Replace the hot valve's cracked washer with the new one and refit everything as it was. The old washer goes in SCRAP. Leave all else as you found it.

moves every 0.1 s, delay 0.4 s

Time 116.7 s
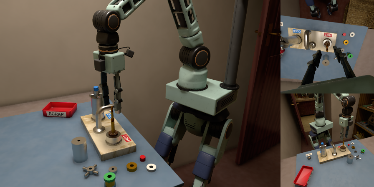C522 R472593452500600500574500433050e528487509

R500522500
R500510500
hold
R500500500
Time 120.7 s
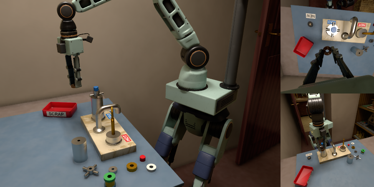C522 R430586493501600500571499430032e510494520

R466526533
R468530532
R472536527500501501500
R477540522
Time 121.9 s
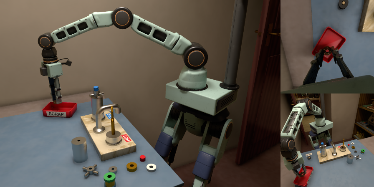C522 R395620528500600500568500427032e480527531

R503511500
R506522500
R504529500
R502528500
R501522500
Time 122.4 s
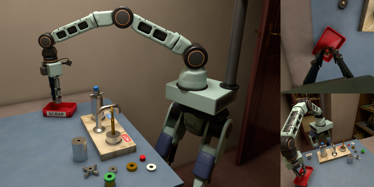C522 R395620528500600500568500426032e480527531

R500513500
R500505500
hold
hold
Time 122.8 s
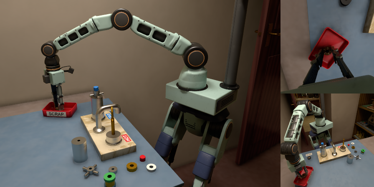C522 R397629528500600500568500426032e479530531

R500504500500500499513
hold
hold
hold
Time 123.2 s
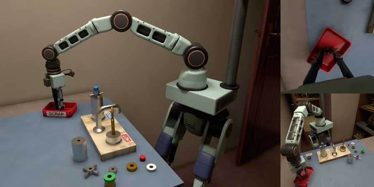C522 R397633528500600500568500426032e478531531

R500495500
R500482500
R505472500500503500505
R513472501500508500500
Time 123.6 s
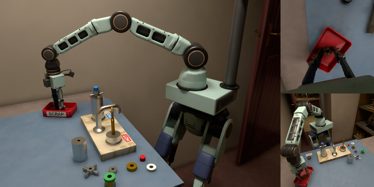C522 R397634528500600500568500426045e478531531

R526481503500513500500
R540489505500517500500
R550495506500519500500
R553499506500520499500
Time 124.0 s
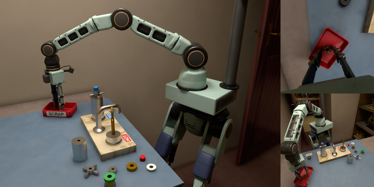C522 R398627528500600500566500425045e480527530

R553502506500520499500
R552505505500519499500
R547509506500519499500
R535513504500519499500e513490500
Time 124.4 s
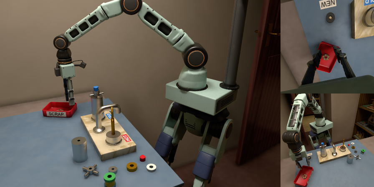C522 R414622530499600500547500412050e491510530

R521512502500515498500
R509505501
R502501500
R500500500500500500500
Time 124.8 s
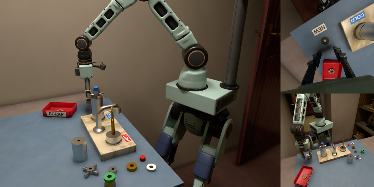C522 R436624532499600500519500402050e504498529

hold
hold
R501506502
R502513504
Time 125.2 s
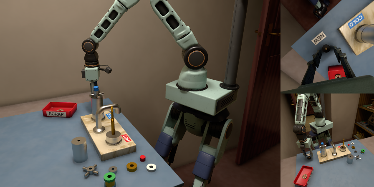C522 R441627533500600500505500400050e505497529

R502514503
R501511501
hold
R500502500
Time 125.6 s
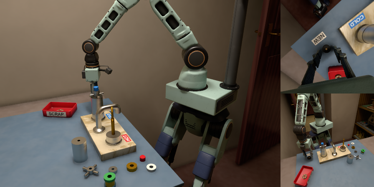C522 R442629534500600500505500400050e505497529

hold
R500500500500500500491
hold
hold
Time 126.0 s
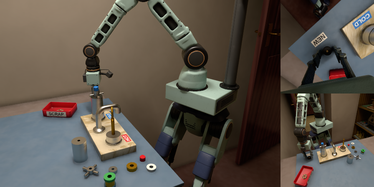C522 R442633534500600500505500400050e503499530

hold
R500500500500500500460
hold
hold
hold
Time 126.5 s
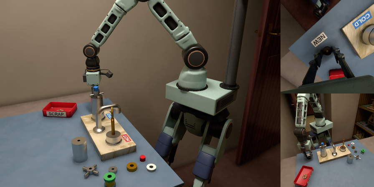C522 R442633534500600500505500400041e503499530

hold
hold
hold
hold
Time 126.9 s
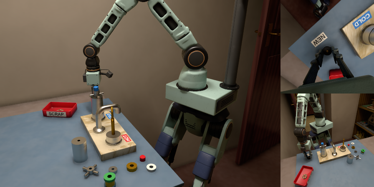C522 R442633534500600500505500400033e503499530

R499486500
R499470500500499500500
R501457498500496500500
R502452495500494499500
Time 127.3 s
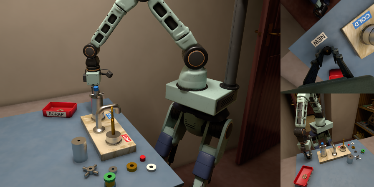C522 R442633534500600500505500400032e503499530

R503449490500492499500
R505451486500492499500
R507452481500492500500
R508455475500492500500
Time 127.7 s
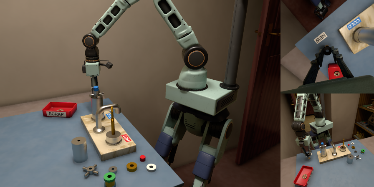C522 R442618534499600500509500400032e509494530

R510460469500492499500
R512464465500492499500
R514469462500493499500
R515473458500493499500
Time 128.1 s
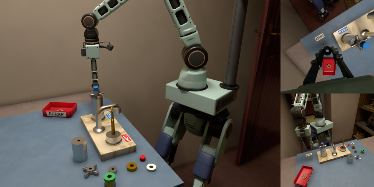C522 R445597527499600500521500402032e522487528

R516478455500492500500
R516483454500492500500
R517488453499492499500
R517492451499492499500
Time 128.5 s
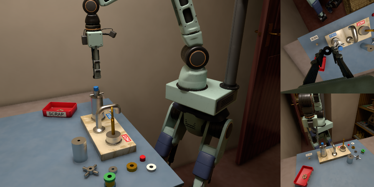C522 R451581511500600500532500405032e532483525

R517496451499492500500
R517500451500493500500
R517505451500493500500
R517510452499492500500
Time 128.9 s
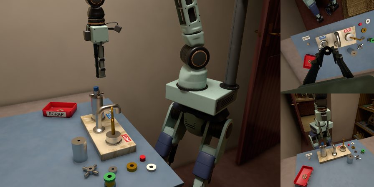C522 R457575493500600500542500409032e537482521

R517517454499492500500
R515523458499492500500
R511526470499492500500
R506524484499493500500
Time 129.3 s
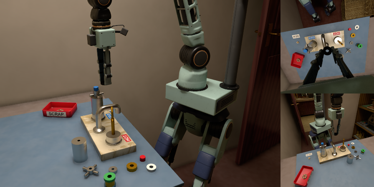C522 R466575468500600501554501416032e536482517

R502515494499496500500
hold
hold
hold
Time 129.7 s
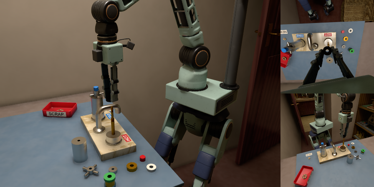C522 R472584453500600500562500422032e532485510

hold
R500514500e493502500
R501527500
R500532500
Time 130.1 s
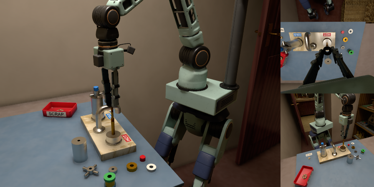C522 R473588452500600500565500424032e530485509

R500528500
R500521501
R500514501
R500506500
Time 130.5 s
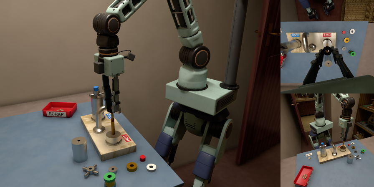C522 R473593452500600500565500424032e528486509

R500504500
hold
hold
R500513500
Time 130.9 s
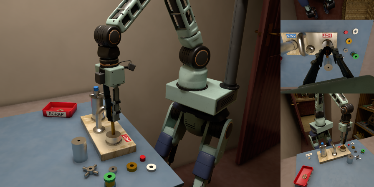C522 R473603452500600499565500424032e525488507

R500525500
R500533500
R501534500
R501527500
R501518500
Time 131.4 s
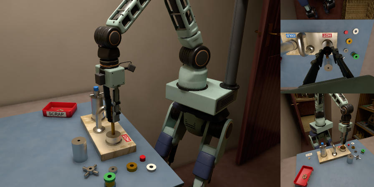C522 R473604452500600499565500424032e524489506

R500513500
R500511500
R500509500
hold
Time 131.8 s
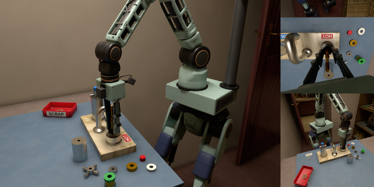C522 R473616452500600500565500424032e519492503

hold
R501509500501500499513
hold
hold
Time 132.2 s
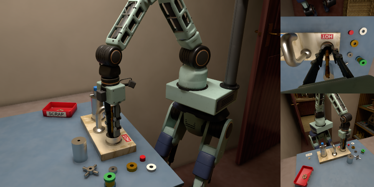C522 R472619452500600499565500424032e518493502

hold
R500499500
R500486500
R500468500
R500455501
